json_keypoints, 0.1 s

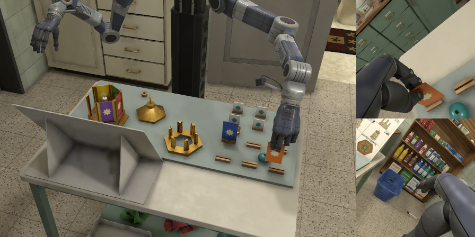R 421 -430 1004, 42 4 -90, 90 9 43, 96, tips 15 -12 123, 21 106 124, 4 106 125, -13 107 122, -28 104 102. L 627 550 964, 1 0 -100, -100 -5 -1, 0, tips 15 -42 123, 24 -53 126, 6 -53 124, -10 -40 59, -21 -40 54. Base. Camera 1598 583 1813, -73 -27 -63, -35 94 1
{"right": {"points": [369.9, -434.9, 1112.8, 368.6, -434.9, 979.5, 473.0, -424.4, 1029.0], "thumb": [15.0, -12.0, 123.1], "index": [21.1, 105.6, 124.2], "middle": [4.0, 106.3, 125.3], "ring": [-12.5, 106.7, 121.6], "little": [-28.1, 104.4, 102.2]}, "left": {"points": [626.0, 550.3, 1084.0, 617.1, 549.9, 963.9, 637.1, 550.8, 964.1], "thumb": [15.2, -41.9, 123.4], "index": [23.6, -52.7, 125.7], "middle": [6.2, -53.1, 124.3], "ring": [-9.9, -40.0, 59.3], "little": [-21.2, -39.8, 53.7]}, "base": [0.0, 0.0, 0.000]}

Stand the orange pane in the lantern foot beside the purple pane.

{"right": {"points": [369.8, -435.4, 1112.8, 368.5, -435.2, 979.5, 472.9, -424.8, 1029.0]}, "left": {"points": [627.0, 507.8, 1103.5, 618.2, 506.5, 983.4, 638.2, 506.8, 983.6], "thumb": [23.3, -86.0, 91.2], "index": [16.8, -26.1, 110.5], "middle": [4.0, -31.1, 109.3], "ring": [-9.9, -40.5, 57.6], "little": [-21.2, -40.7, 52.0]}, "base": [-0.2, 0.1, 0.000]}
